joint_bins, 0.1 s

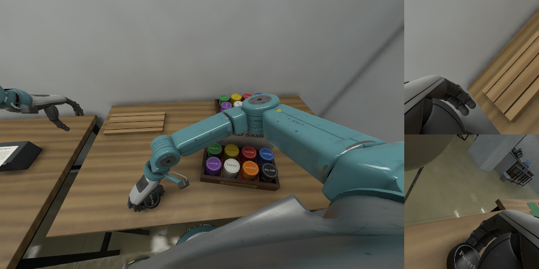R joints 77 12 -99 104 75 -46 -14, 306 98 15, 0 0 -100, -26 97 0, 50, tips 15 14 124, 21 79 125, 4 79 125. L joints 94 46 -90 66 91 -50 -4, 657 316 143, 0 0 -100, -92 38 0, 65, tips 15 -7 125, 22 -87 125, 4 -86 125. Torso joints 306. Base. Head -20 51. Camera 140 -26 516, 58 -22 -78, -35 -94 0

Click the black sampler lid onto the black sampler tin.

130 128 130 130 129 126 129 90 128 134 127 128 125 128 128 127 128 128 128 128 128 128 128 128 172 128 128 128 128 128 128 128 128 128 128 128 128 128 128 128
